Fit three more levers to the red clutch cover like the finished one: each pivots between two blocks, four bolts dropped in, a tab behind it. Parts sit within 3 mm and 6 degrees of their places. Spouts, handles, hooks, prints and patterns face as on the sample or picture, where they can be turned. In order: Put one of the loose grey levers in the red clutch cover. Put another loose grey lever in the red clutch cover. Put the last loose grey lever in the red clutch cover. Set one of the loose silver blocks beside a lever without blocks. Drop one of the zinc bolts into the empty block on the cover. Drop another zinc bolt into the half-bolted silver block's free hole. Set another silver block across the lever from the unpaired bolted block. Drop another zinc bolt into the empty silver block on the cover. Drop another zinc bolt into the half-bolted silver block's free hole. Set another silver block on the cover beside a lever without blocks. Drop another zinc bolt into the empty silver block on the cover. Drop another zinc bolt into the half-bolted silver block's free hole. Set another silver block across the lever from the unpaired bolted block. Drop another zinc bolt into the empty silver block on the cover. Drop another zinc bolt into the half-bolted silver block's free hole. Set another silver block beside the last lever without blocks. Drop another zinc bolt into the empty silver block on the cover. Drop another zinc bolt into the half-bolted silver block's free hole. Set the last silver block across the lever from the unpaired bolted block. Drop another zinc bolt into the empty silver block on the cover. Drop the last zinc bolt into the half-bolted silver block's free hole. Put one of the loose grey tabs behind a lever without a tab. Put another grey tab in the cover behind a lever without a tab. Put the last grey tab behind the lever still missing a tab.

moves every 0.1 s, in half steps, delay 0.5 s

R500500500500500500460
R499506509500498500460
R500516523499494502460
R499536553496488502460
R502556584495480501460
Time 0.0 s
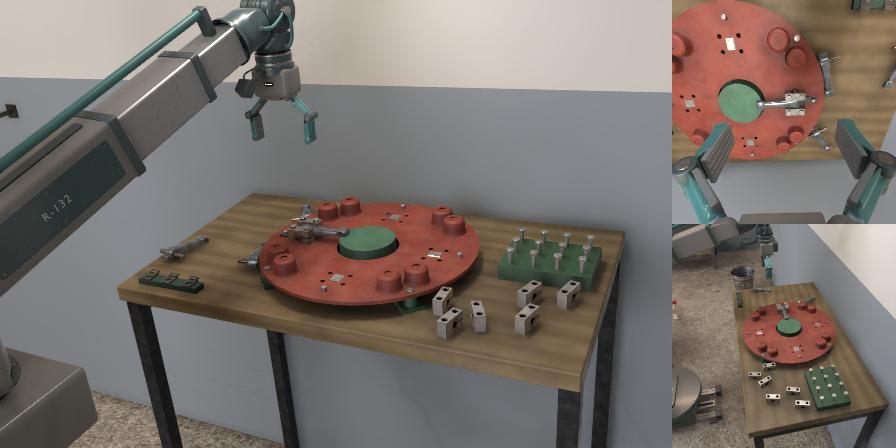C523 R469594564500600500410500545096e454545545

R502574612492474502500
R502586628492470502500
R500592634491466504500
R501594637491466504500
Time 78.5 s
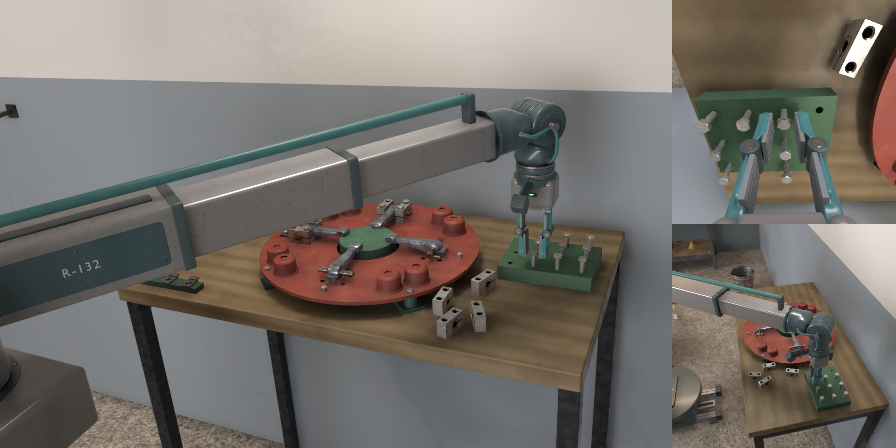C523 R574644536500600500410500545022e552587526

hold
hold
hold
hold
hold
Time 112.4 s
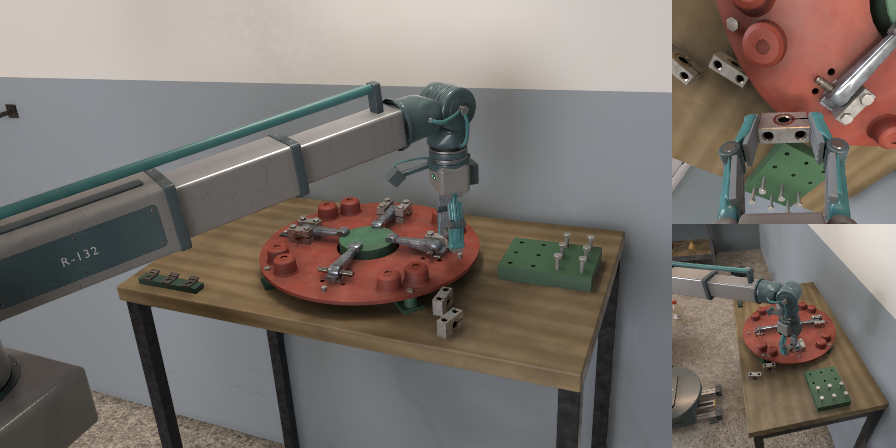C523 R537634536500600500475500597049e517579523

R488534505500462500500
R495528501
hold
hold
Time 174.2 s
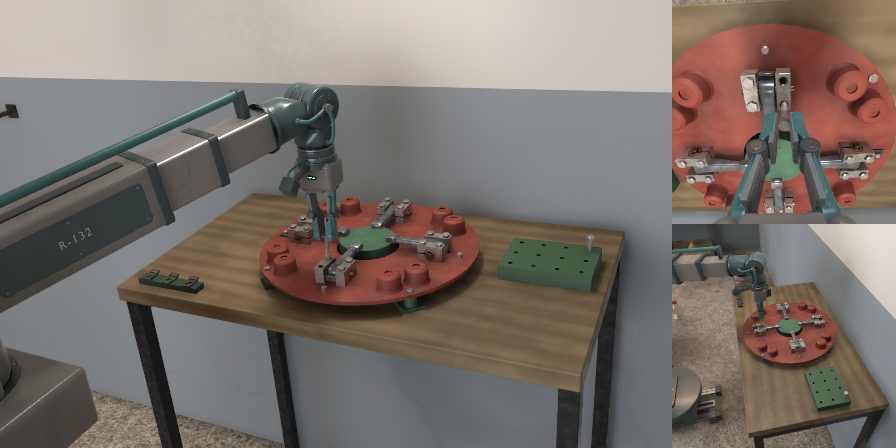C523 R484630542501600500411500545012e465576525

R500528500
hold
R500508500
hold
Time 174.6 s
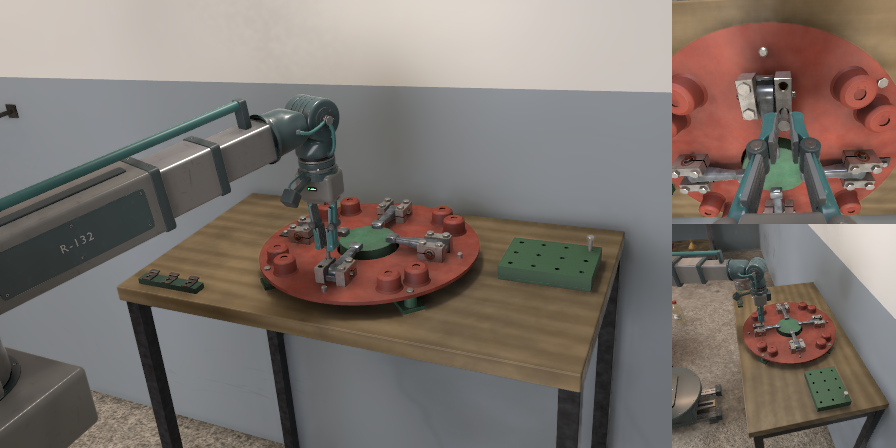C523 R484636542501600501411501545012e465580525

hold
hold
R500500500500500500510
hold
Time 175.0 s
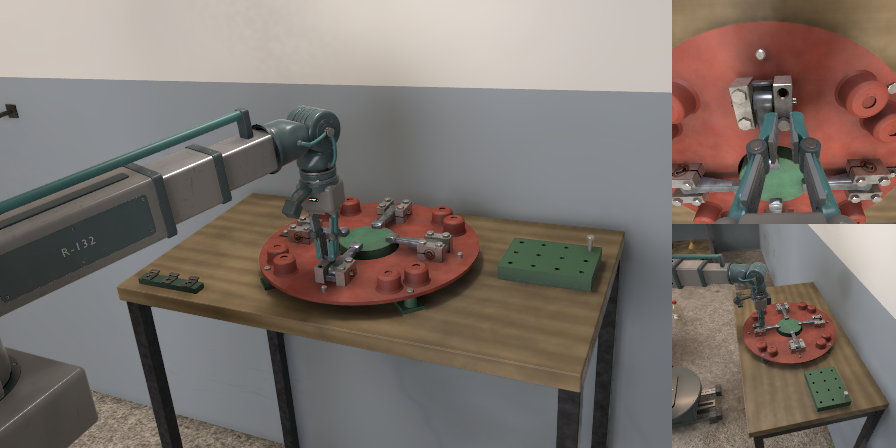C523 R484640542501600501411501545012e465584525

hold
hold
hold
hold
R503488499
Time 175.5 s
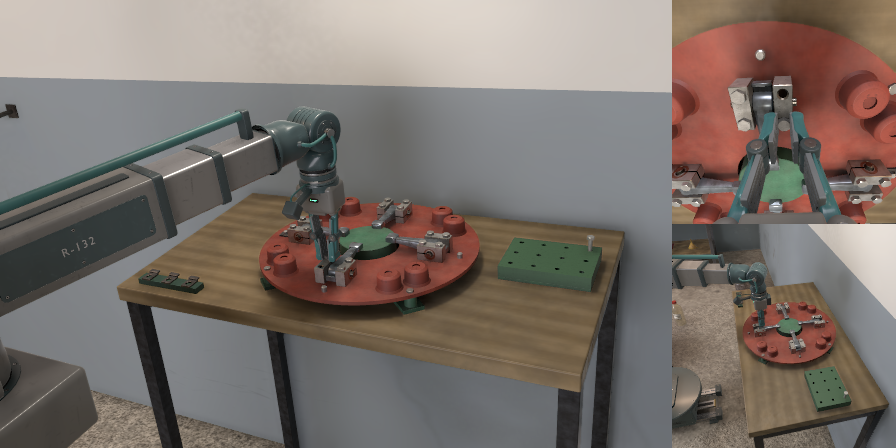C523 R484640542501600501411501545012e465585525

R509476501
R538474502
R575482502
R620492505
R651498507
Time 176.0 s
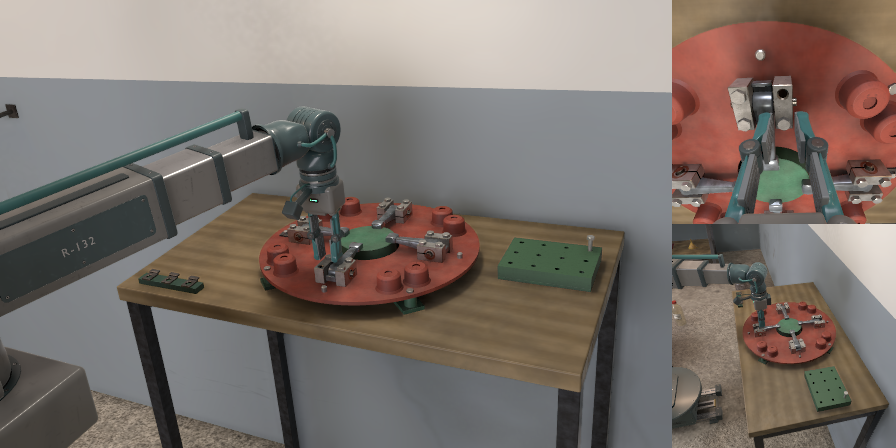C523 R484640542501600501411501545022e465585525

R670500507
R677500506
R680500505
R683500505
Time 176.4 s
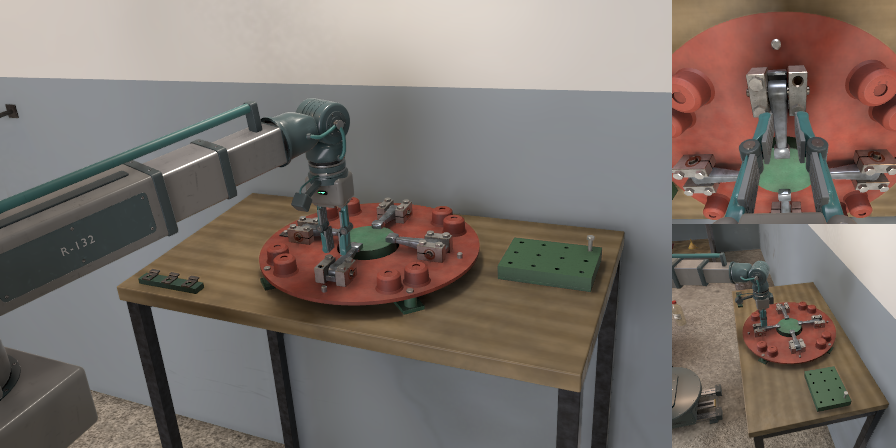C523 R490637543501600501411501545022e469582526

R683500505500500500500
R683500505
R681500504
R680500505
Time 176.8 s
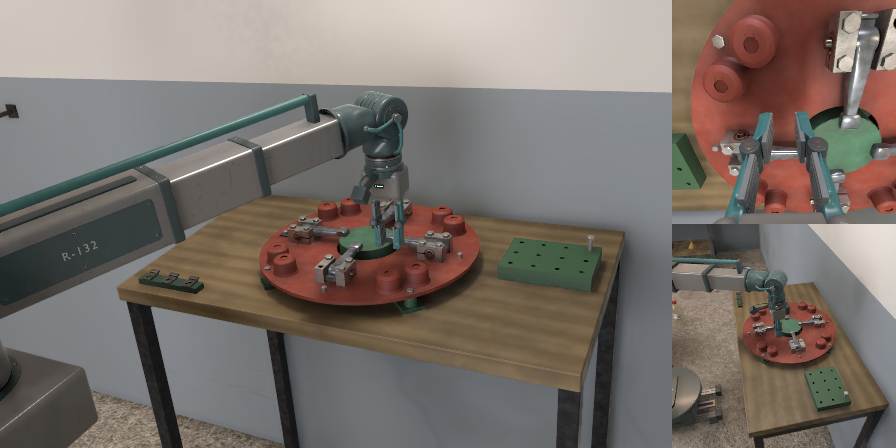C523 R515637544501600501411500545022e492582528

R680500505
R682500506
R682500506
R680502505500500500500
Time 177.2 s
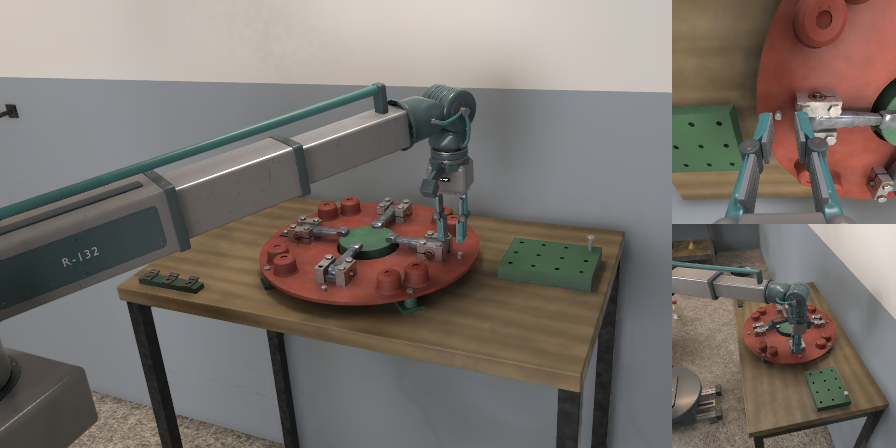C523 R543637545500600501411500545022e519581531

R668502506
R649506503
R609514503498500499500
R567522500
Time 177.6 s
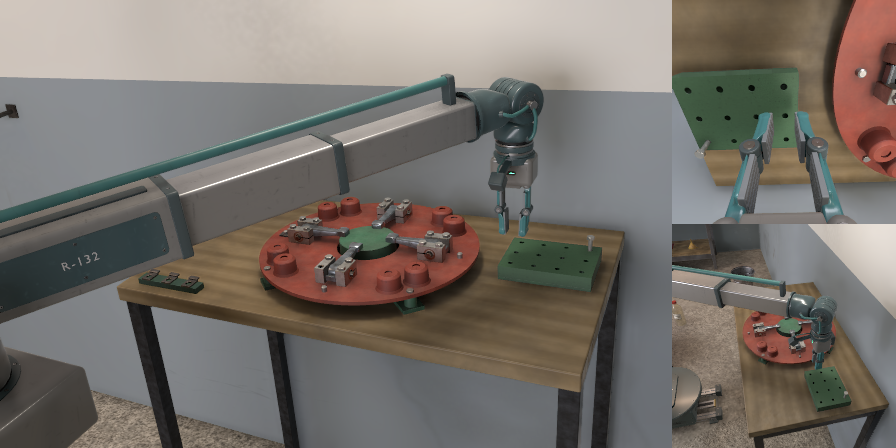C523 R571637545500600501411500545022e545581533

R531520502
hold
R504506500
hold
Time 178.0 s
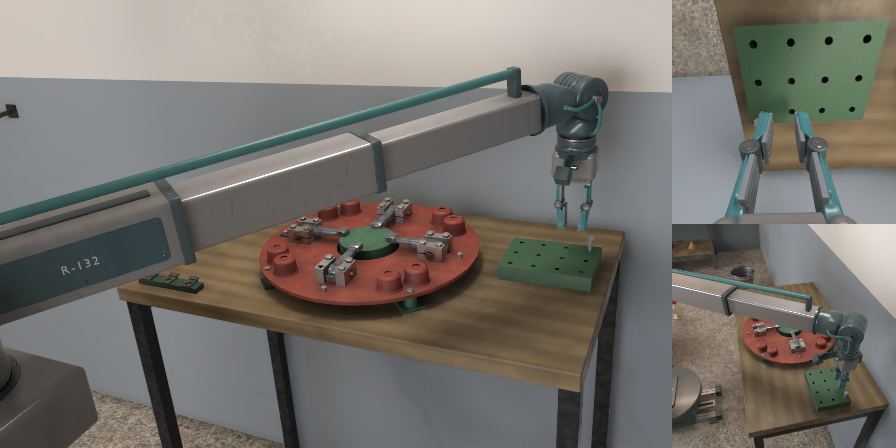C523 R596637546500600501411500545022e571581535

hold
hold
R500508500
R500514500
